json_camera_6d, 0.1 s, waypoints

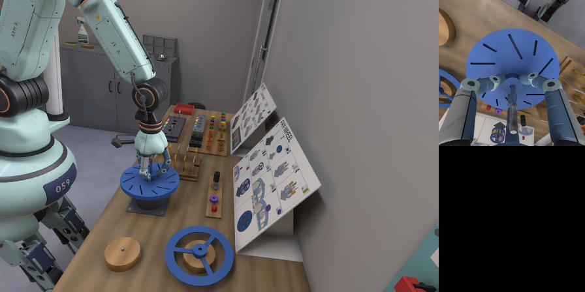R -211 84 744, -14 87 47, 12 -46 88, 27, tips 0 -21 145, 19 12 146, -19 12 146. Base. Camera 569, 14 -87 -47
{"arm": {"position": [-0.211, 0.084, 0.744], "rotation": [-0.983, -0.180, 0.040, 0.120, -0.458, 0.881], "gripper": 0.027, "thumb": [0.000, -0.021, 0.145], "index": [0.019, 0.012, 0.146], "middle": [-0.019, 0.012, 0.146]}, "base": [0.000, 0.000, 0.000]}

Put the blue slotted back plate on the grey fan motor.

{"arm": {"position": [-0.211, 0.087, 0.745], "rotation": [-0.982, -0.184, 0.042, 0.124, -0.458, 0.880], "gripper": 0.014, "thumb": [-0.001, 0.003, 0.133], "index": [-0.013, -0.004, 0.124], "middle": [0.013, -0.006, 0.123]}, "base": [-0.001, 0.000, 0.000]}
